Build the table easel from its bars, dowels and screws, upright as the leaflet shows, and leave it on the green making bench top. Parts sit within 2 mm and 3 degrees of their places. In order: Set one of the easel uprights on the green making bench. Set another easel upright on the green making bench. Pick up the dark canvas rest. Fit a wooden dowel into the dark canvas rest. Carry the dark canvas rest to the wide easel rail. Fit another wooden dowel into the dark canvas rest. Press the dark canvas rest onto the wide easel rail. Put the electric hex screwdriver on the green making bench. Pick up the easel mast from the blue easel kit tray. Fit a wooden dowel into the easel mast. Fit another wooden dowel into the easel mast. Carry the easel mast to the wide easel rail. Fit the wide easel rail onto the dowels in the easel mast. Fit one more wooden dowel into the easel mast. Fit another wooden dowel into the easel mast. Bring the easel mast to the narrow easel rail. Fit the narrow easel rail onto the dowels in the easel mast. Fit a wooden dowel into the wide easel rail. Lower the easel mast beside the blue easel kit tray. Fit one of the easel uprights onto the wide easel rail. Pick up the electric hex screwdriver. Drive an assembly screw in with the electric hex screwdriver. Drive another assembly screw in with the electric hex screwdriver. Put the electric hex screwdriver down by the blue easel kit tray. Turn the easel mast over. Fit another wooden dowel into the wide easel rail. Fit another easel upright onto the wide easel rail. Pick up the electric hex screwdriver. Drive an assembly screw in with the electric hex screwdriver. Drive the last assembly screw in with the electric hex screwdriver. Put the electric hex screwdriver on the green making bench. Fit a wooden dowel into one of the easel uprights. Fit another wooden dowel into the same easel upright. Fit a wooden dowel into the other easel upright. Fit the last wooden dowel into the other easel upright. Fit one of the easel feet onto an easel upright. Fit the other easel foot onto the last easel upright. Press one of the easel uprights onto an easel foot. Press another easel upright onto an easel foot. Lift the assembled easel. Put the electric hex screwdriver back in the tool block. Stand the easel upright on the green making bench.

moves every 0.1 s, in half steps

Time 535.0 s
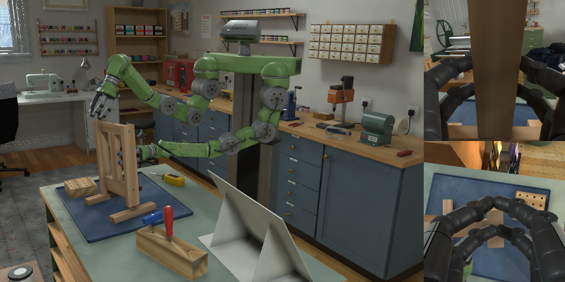C516 R381588655467585459431507572000t519494646i518506647m482508643r482496643e446587714 L405629635428494431431509571042t520531643i518472644m482473644r482531645e526628688

R494516492
R498490490r500500501 L501546497
R508468483t500502498m500499501
R523452472
R543460453r500502500
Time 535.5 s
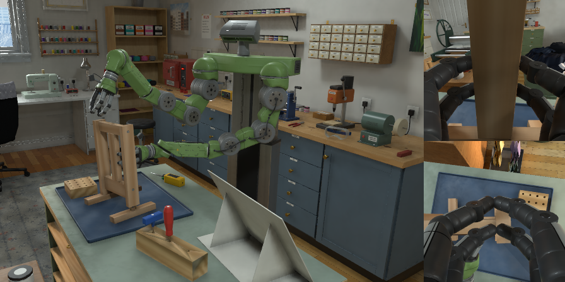C516 R383583652469586460431508572000t519493646i518506646m482509645r482495645e446581712 L405629635428495431430510571042t520530643i518472644m482473644r482531645e526628688

R559476435
R570486421
R577490416t500499501i500502501m500502502r500497502
R579492415
R577492416500500500500i500501501m500500501r500498501
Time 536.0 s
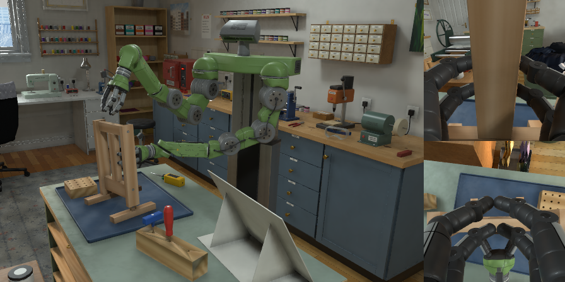C516 R402578632469586460431508572000t519492646i518507647m482511647r482493647e456577700 L405629635428495431431509571042t520530643i518472644m482473644r482531645e526628688

R572494420t500501500i500499500m500498500
R565502428500500500500t500502500m500497500r500501500
R547516449i500498500m500496500
R528528468i500500499m500496500r500502500
R511536484t500517490i500474484m500475485r500526484 L504546500
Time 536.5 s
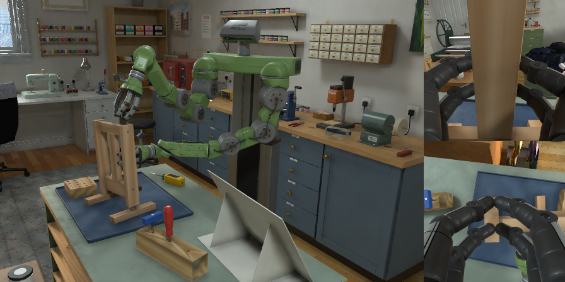C516 R417580616468587461431507572000t519493647i518507647m482508647r482493647e464576691 L405629635428494431431509571042t520530643i518472644m482473644r482531645e526628688

R503536492501500502500t500533475i500454459m500456461r500546460 L505546498
R504532494t500537468i500450449m500452450r500549448 L507548497505500498500
R507526490503500501500t499530476i500456461m500458462r500543460 L510550493
R508530488503500503500t499524482i500462470m500465472r500537470 L510550493505500498500
R506534489t500517487i500469478m500473480r500529479 L510548493506500499500
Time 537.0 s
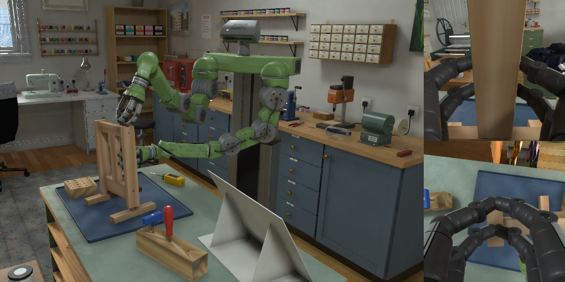C516 R420585614466586462431505572000t518496644i518505645m482505644r482496644e466581690 L406629634428494431431507572042t520531643i518472644m482473644r482531645e526628687

R506538489504500500500t500511492i500478486m500481487r500521487 L510548493508500499500
R506544489506500499500t500505496i500488493m500490494r500511494 L509548492508500499500
R505548487507500501500t500499500i500498499m500500501r500501500 L511548491506500499500
R505552487t500497501i500502501m500503502r500498502 L511548491506500499500
R503554488506500499500m500504502r500498502 L509546492508498499500
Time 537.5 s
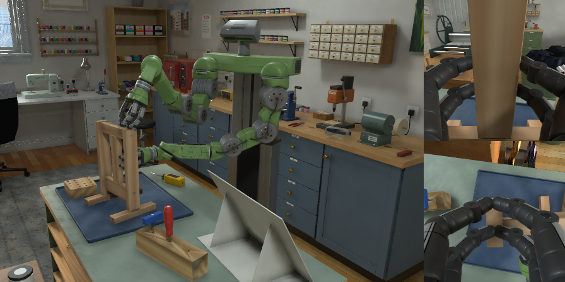C516 R422588611464586463431503573000t519492644i518505645m482505642r482495642e468582689 L407630633428494431431503572042t520531643i518472644m482473644r482531645e528630687

R503558488506498499500t500499500 L509546492508498499500
R502558490506498499500t500518490i500475484m500482489r500521488 L508544492506500499500
R499556492506500499500t500534475i500456460m500464468r500538467 L508544492
Rt500537469i500454450m500459458r500543456
Rt500531475i500459460m500464469r500537468
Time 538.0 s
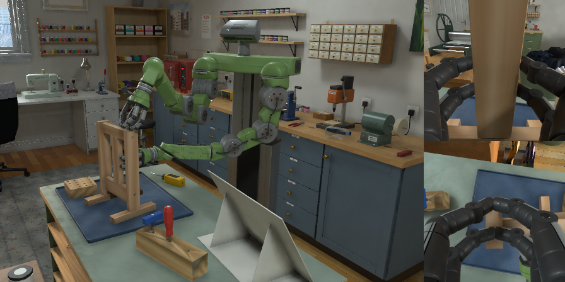C516 R423589610463586464431500573000t519495642i518504643m482505638r482496638e469583688 L408631632428494431431501572042t520531643i518473644m482473644r482531645e528630687

R498548495t500524482i500465470m500470479r500531478
Rt500518487i500471478m500476487r500525486
Rt499512492i500479486m500483493r500518493
R498552495t499506496i500488493m500491499r500510499 L506546493
R498556495t499500500i500497499m500500504r500502504 L506550493
R498558495t500496502i500504503m500506507r500495507
R498562495
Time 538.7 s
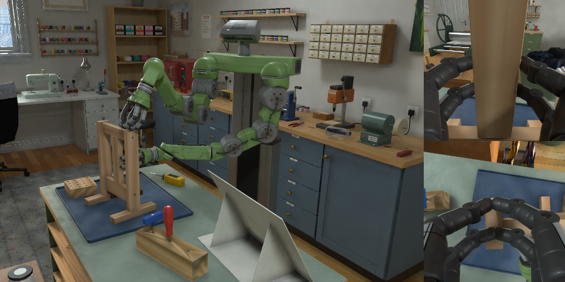C516 R424590610463585464431501572000t518491643i518505644m482505638r482496638e469583688 L408631632428494431430501572042t520531643i518473644m482473644r482531645e528630686

R496564495 L504550494
Rt500514493i500481488m500489497r500513496
Rt500531479i500459464m500469478r500533477
Rt500537469i500454448m500460461r500542460
Rt500531476i500459460m500464470r500538469
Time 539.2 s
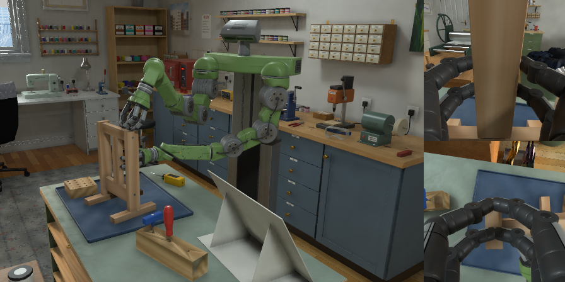C516 R423590610463585464431500572000t518495642i518503643m482505637r482496637e469584688 L408631632428494431430501572042t520531643i518473644m482473644r482531645e528630686

Rt500524482i500465469m500469479r500532478
Rt500518488i500471478m500475487r500526486
Rt500512492i500478485m500482493r500520492
Rt500506496i500486492m500490499r500512498
Rt500501500i500495498m500498504r500504504
Rt500496503i500504503m500507508r500496508
R498560495t500496502
R498554495m500506507 L504546494
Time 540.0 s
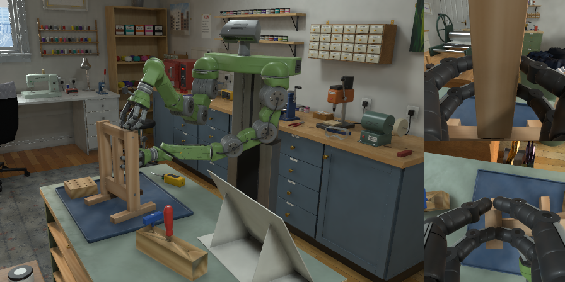C516 R424590610463585464431500573001t518490644i518507645m482505638r482496638e469583688 L408631632428494431430501572042t520531643i518473644m482473644r482531645e528630686

R497544493t500516492i500478487m500486496r500515495 L504544494
R495522493t500533478i500457462m500467475r500534474 L504538494
R496496495t500537469i500455448m500459461r500541460 L505530496
R496468500499502498500t500523481i500466467m500470477r500529476 L505522496
R492442508497504499500t501491499i500499495m500504501r500495501 L505514498503500497500
